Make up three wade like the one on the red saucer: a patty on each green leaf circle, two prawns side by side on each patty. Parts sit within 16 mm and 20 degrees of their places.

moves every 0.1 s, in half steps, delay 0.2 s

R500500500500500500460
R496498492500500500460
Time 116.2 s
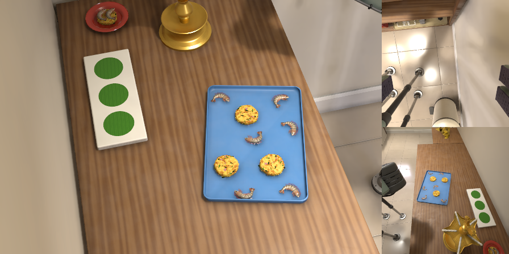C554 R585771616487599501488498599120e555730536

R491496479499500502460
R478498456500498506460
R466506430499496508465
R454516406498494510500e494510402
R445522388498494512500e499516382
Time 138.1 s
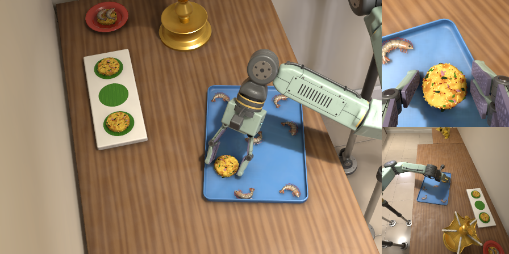C554 R509816453467580450411490544058e613793460

hold
R500498500
R500490500
R500478500
R500466500
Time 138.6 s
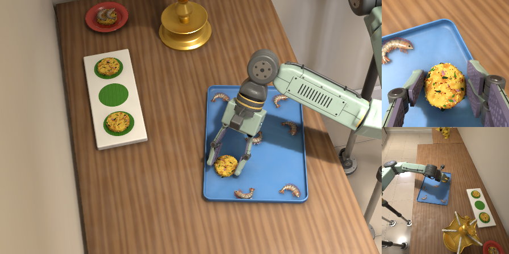C554 R510816453467580450411490544053e613793460

R498462499
R500474500
R500490500
hold
hold
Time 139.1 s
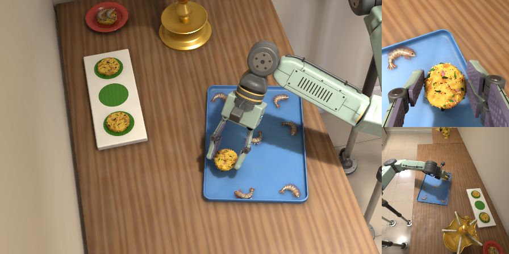C554 R509809453467580450411490544053e612789459

hold
R491492507500504500500
R477484517500508500500
R453480534501516498500
R433484548503522497500
R415488563503530497500
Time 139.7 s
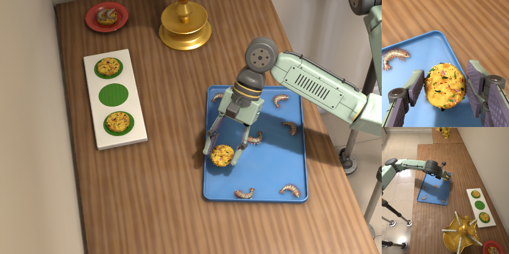C554 R505806456464580452413491549053e607787458

R405490572503534497500
R402492575503536499500
R401494577503536499500
R400498574502534501500
R400500576501536503500
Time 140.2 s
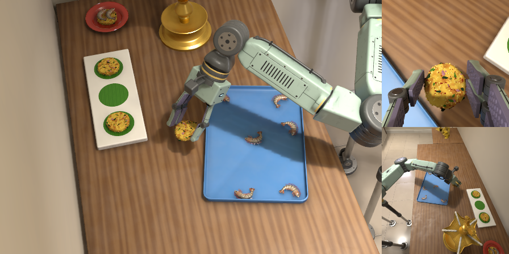C554 R481804474455582466431491571053e586784459

R400504576501536503500
R400506576499536504500e423490525
R400508574499536504500
R403510573498536506500
R412514566500532506500
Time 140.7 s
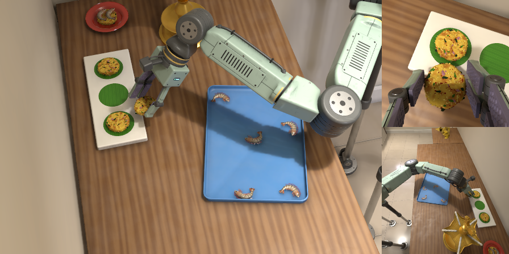C554 R455805494446582482456491589053e565782465

R424516555500526506500
R444520541500520506500
R465522525499512504500
R486524510499506502500
R497524503
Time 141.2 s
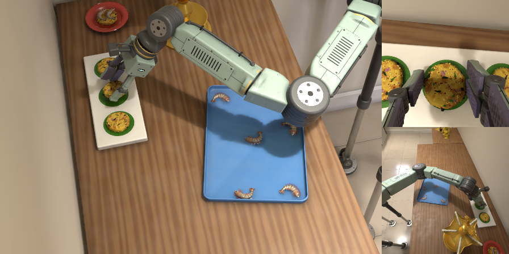C554 R438810507440580493476490597053e552784472

R501518498
R501510498500500500515
hold
R500502500
hold
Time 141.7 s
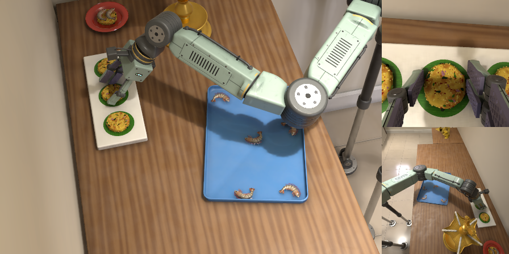C554 R437813507440580494477490597061e553786472

hold
hold
R500486500
R503472499
R515468499499502497500
R532474501498504493460
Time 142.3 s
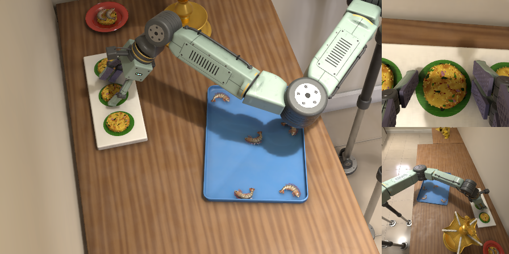C554 R437811507440580494477490597068e552785472

R559480501495508483460e521470482
R588484498494512475460e532464476
R614488497495516468460
R627492498494518464500
R633498498496520460500
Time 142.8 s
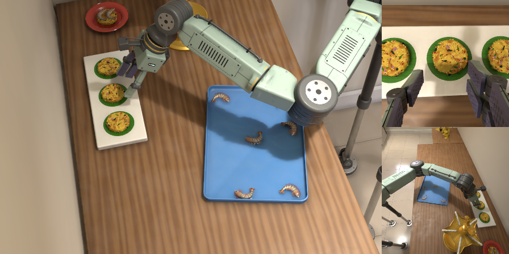C554 R455806507453588495484497599047e559778467

R635500498497522461500e546480479
R635506498499522461500e556470476
R635508498499522461500e558446475
R622514498500520464500e560434482
R605514498501516468500e552448487
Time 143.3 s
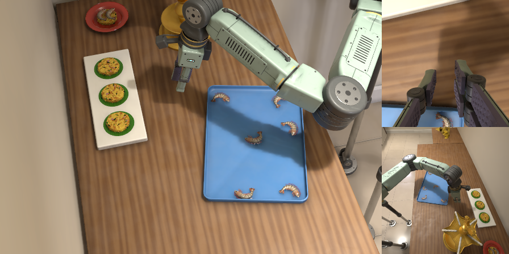C554 R489806507482598498503502600024e573771461

R577522499503512475500e532484493
R547522500502508484500
R521516501
R506506500501502496500
hold
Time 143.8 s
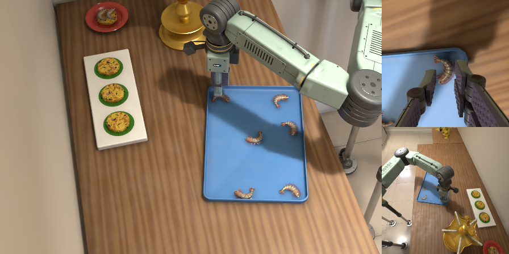C554 R506810507499600500513500599023e581765458

R500500500
hold
hold
hold
R501500498
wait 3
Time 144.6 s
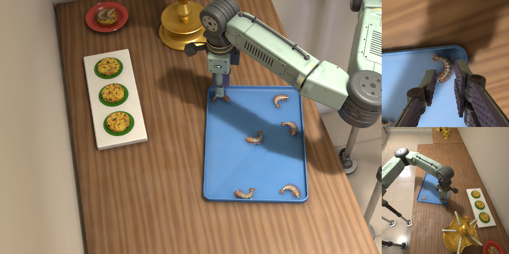C554 R507810506500600500514500599024e581766458

R500516500
R499532502
R499538502
R499530502
R502520501
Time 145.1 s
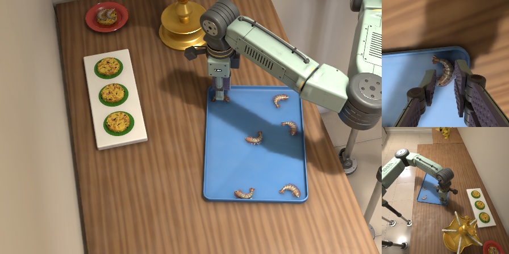C554 R506815506500600500514500599023e582769458

R503510499500500500489
hold
hold
hold
R499498502
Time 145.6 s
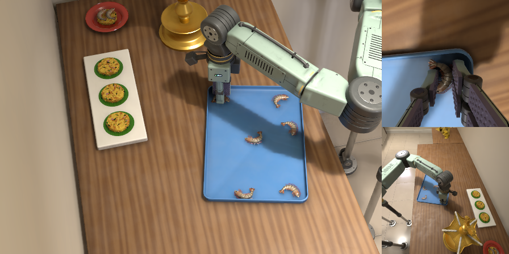C554 R507818506500600500514500599015e582770458

R499490502
R500478500e500484500
R498466499e497476501
R500462500e500476500
R500476500
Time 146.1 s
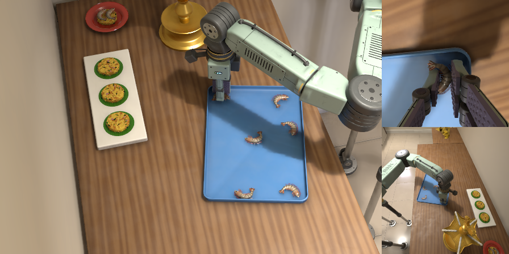C554 R507814506500600500514500599014e582767458

hold
hold
R500500500
R497498501
R488490504500498500500
R474480507
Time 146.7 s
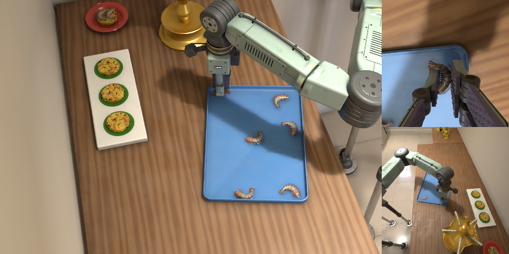C554 R507811506500600500514500599014e581766458

R448476515500496500500
R421478522500494500500e422480527
R397482530500492500500e405476538
R385484534499490502500e397480547
R380486537499490502500e396480558
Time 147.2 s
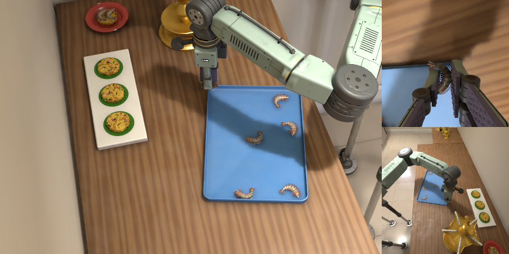C554 R494806510501600501510499599014e566761464

R378490536499490502500e400486563
R379496534499490502500e401490572
R379500534499490502500e405492580
R381506535499492502500e410494588
R381508535499492504500
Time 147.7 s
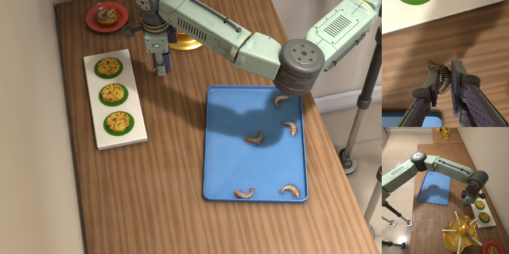C554 R463804519501600501501499600014e540758481

R390512532499492504500
R405516527499492504500
R434520518
R458524510497496503500
R480526503
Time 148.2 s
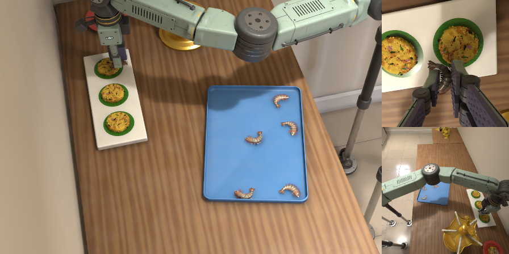C554 R437806527501600501494499600014e521759506

R494524500499500502500
R498518499
R498510499500500500507
R500504500
hold
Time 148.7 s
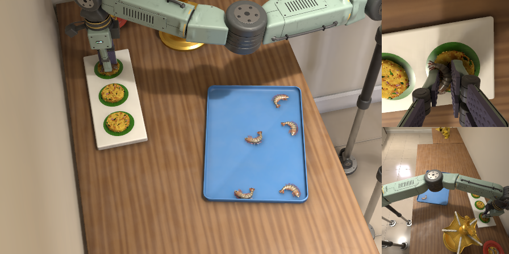C554 R433811528500600500493500600014e520762508

hold
hold
hold
R500488500
R503478499
R514474497500498500500e510480484
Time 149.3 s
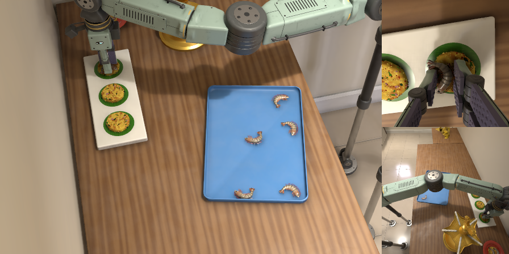C554 R433812528500600500493500600021e520761508

R531480492500494500503
R561484486500488500500
R588486481502484501500
R613488476502482501500e581498391
R630490471501478498500e592494395
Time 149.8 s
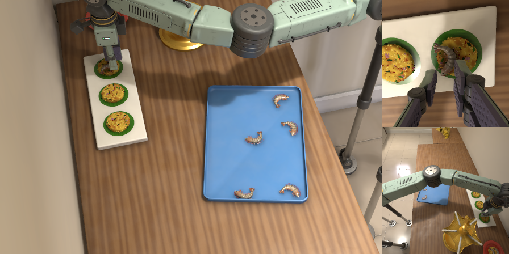C554 R441806526500600499487500599024e528759495

R637492469501476498500e597494406
R634494471501478496500e601502416
R637496469501478496500e605506424
R637498469501476496500e608508433
R634502472501476496500e611508443
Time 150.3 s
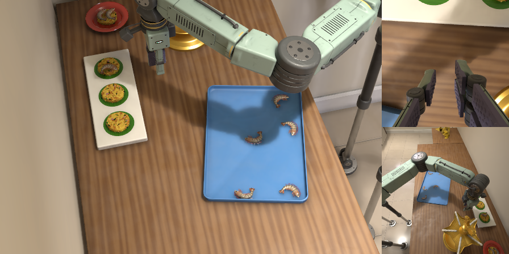C554 R475804519499600500469500595024e554758470

R634504472501476496500e616504451
R634506471501478498500e621506459
R637508469501478498500e635488469
R637510469501476498500e645474481
R632512472501476496500e646486490
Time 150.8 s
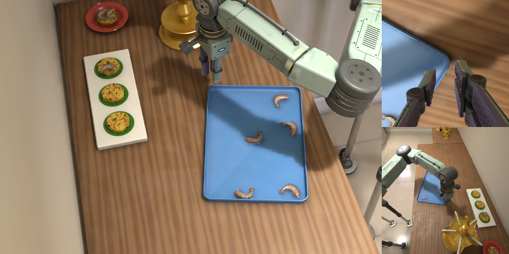C554 R509805511499600500450500587024e585759458

R623514473501478496500e637508499
R602514478501482498500e619520506
R575518483501488498500e590518510
R547518489501492498500
R521512495
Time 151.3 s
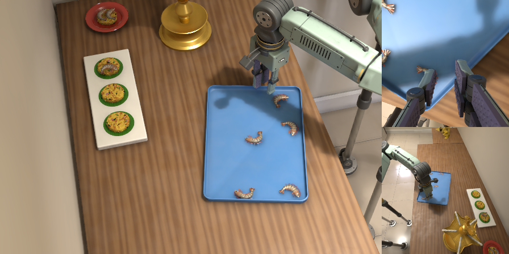C554 R540808505499600500435500576024e618760458

hold
hold
hold
hold
R500516500
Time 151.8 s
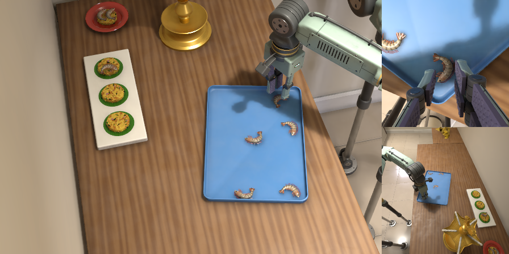C554 R544810504500600500434500575024e621761459

R500532500
R500536500
R500530500
R500518500
R498510499500500500488
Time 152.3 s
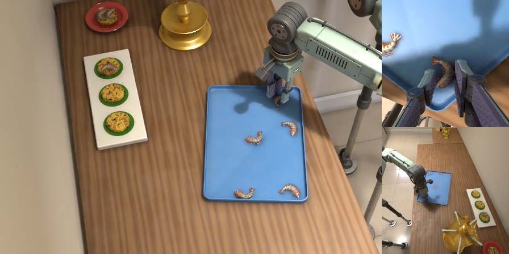C554 R544816504500600500434500575024e621765459

hold
hold
hold
R500498500
R500490500
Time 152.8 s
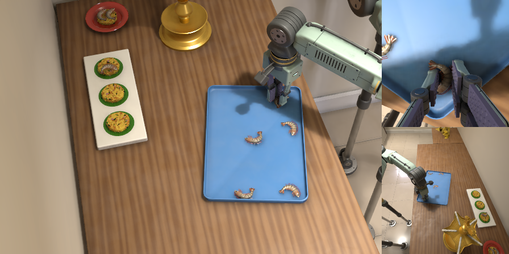C554 R543818504500600500434500575015e621766458

R500478500e502482501
R500466500
R500462500
R500476500
R500490500
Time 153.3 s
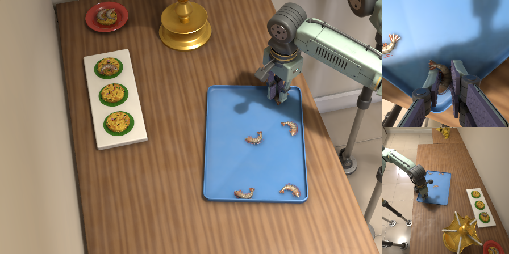C554 R543813504500600500434500575014e621762459

hold
hold
R488494504500502500500
R471486509500504500500
R445482516500508500500e428476493
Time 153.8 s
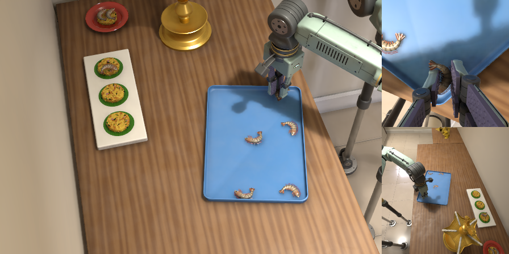C554 R543811504500600500434500575014e620761459

R420482522500512500500e403474492
R395484530500516500500e376480495
R383486534500518500500e364484505
R378488536499520502500e367484515
R378488536499520502500e374488524
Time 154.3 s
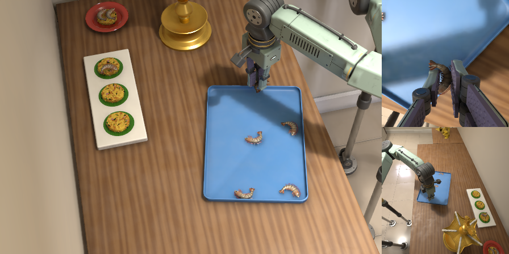C554 R524806509501600500441500581014e594756458

R378490536501520503500e379492532
R376492535501520503500e386496539
R379494532499520502500e391494547
R379496534499520502500e395500553
R376500535499520502500e397504560
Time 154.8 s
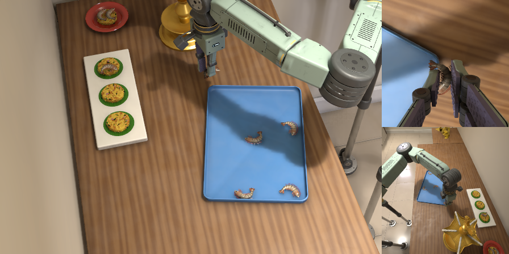C554 R493804518501600501457500590014e562753467

R377504534499520502500e403506567
R377504534499520502500e409504573
R379506534499518504500e413506581
R376508535500520504500e413506592
R377512534500520504500
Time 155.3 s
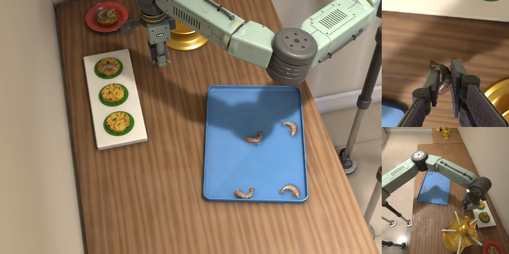C554 R462804528502600500473500596014e537754485

R387512529499518502500
R407514526499514502500
R434516518499510504500
R457520508499506504500
R478522501
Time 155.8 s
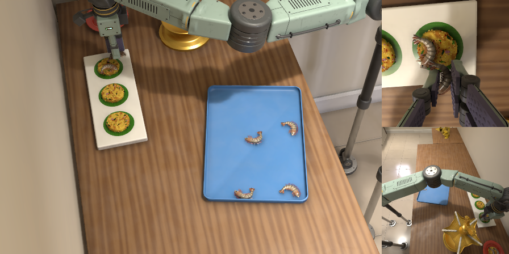C554 R434807536501600501488499599014e519758512

R492524499499502502500
R500518500
R501510498499500502507
hold
R501500498500500500500
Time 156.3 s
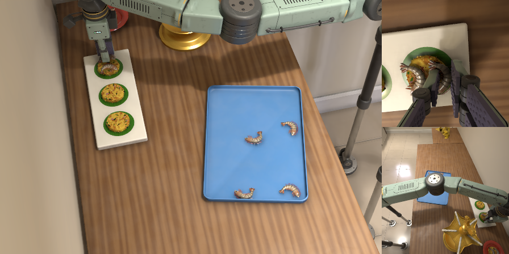C554 R431812537500600500490500600014e517760514

R500500500
hold
hold
hold
R500490500
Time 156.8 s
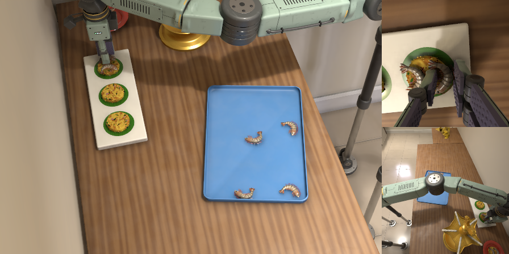C554 R430812537500600500490500599021e517760514

R503478499
R512474496500494500500e510480484
R526480486500486500512
R552486474500472500500
R575488464500458500500
R596488454501448498500e572488392
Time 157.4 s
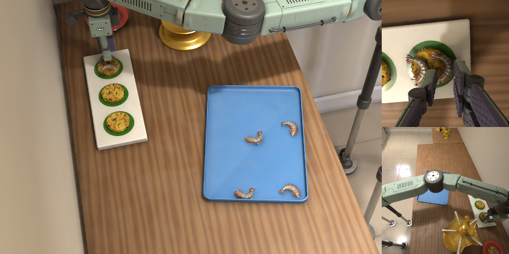C554 R434807535500600500483500599023e522757506

R610490449501442498500e585484391
R616492447501438498500e590488399
R616494447503438499500e595490409
R616496447503438499500e600490420
R616496447501438498500e603488429
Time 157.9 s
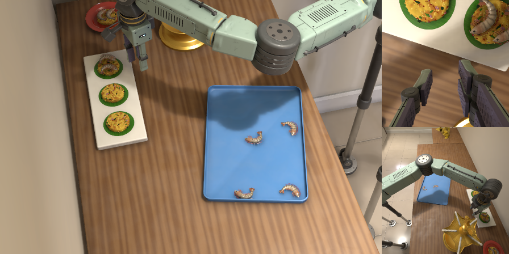C554 R460805523499600499439500579033e543754479

R616496447501438496500e606488439
R616498445501436496500e612490445
R616502447501438498500e617490454
R614502446501438498500e621492461
R616504445501436498500e626494470
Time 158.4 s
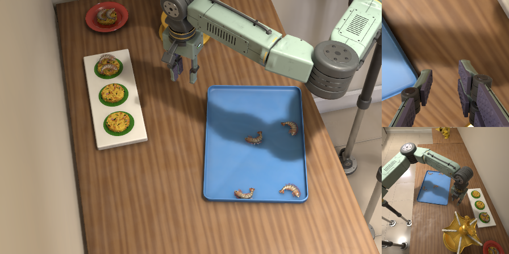C554 R490804509499600500406499535033e572751463

R616506445501436498500e629498479
R618508445501436498500e636494490
R616508445501438498500e636496501
R616510445501438498500e639500511
R616510447501438498500e639504521
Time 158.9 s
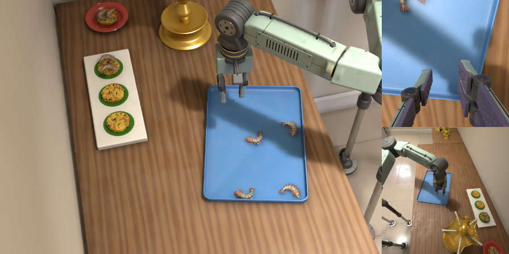C554 R520806495499600500402499481033e606750459

R603512453501444498500e624504529
R590514458501452498500e605504532
R565514468501464498500
R539514480501478498500
R519512490
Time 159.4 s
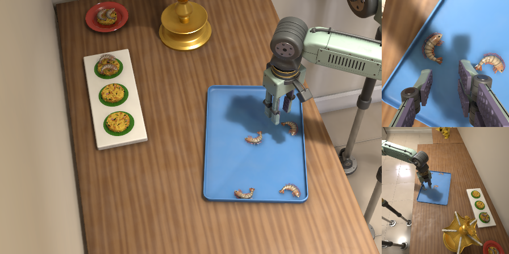C554 R546809483499600500422499437033e636751465

hold
hold
hold
hold
R498516499
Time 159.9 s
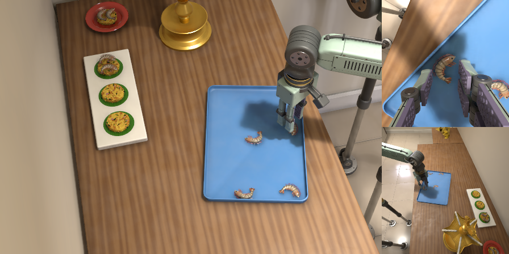C554 R549810481500600500426500432033e639752466

R498530499500498500500
R500536500
R499528502
R500520500
R500510500500500500492
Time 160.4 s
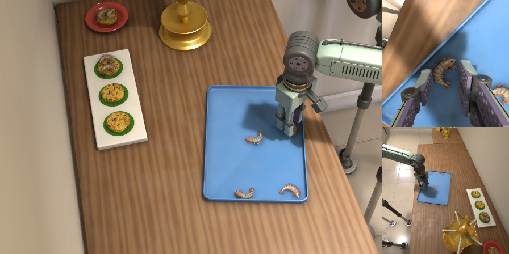C554 R549816481500600500427500432033e638756465

hold
hold
hold
hold
R500490500
